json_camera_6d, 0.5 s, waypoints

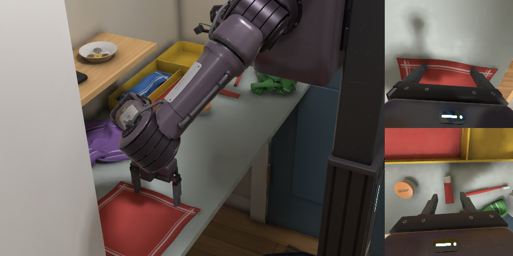R 99 -179 1926, 2 83 56, 42 -52 75, 55. L -93 173 1515, 3 83 55, 88 24 -41, 110. Base. Camera 995, -3 -83 -55
{"right": {"position": [0.099, -0.179, 1.926], "rotation": [-0.909, -0.217, 0.357, 0.417, -0.517, 0.748], "gripper": 0.055}, "left": {"position": [-0.093, 0.173, 1.515], "rotation": [0.478, -0.501, 0.722, 0.878, 0.240, -0.415], "gripper": 0.110}, "base": [0.000, 0.000, 0.000]}

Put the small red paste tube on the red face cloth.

{"right": {"position": [0.106, -0.177, 1.929], "rotation": [-0.877, -0.246, 0.412, 0.479, -0.496, 0.724], "gripper": 0.055}, "left": {"position": [-0.092, 0.176, 1.518], "rotation": [0.477, -0.501, 0.722, 0.878, 0.241, -0.413], "gripper": 0.110}, "base": [0.000, 0.000, 0.000]}
